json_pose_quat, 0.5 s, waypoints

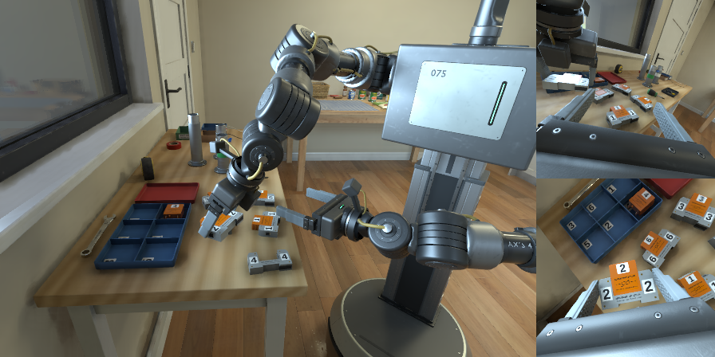R 679 -297 93, 14 -46 -88, -96 -27 -1, 89. L 538 -194 116, -1 -100 -6, -100 1 0, 102. Camera 1023 124 445, -69 -58 -43, -65 76 3
{"right": {"position": [0.679, -0.297, 0.093], "rotation": [0.145, 0.771, -0.587, 0.199], "gripper": 0.089}, "left": {"position": [0.538, -0.194, 0.116], "rotation": [0.488, 0.513, -0.515, 0.483], "gripper": 0.102}}

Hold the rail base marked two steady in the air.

{"right": {"position": [0.558, -0.283, 0.120], "rotation": [0.166, 0.698, -0.674, 0.178], "gripper": 0.079}, "left": {"position": [0.538, -0.194, 0.115]}}
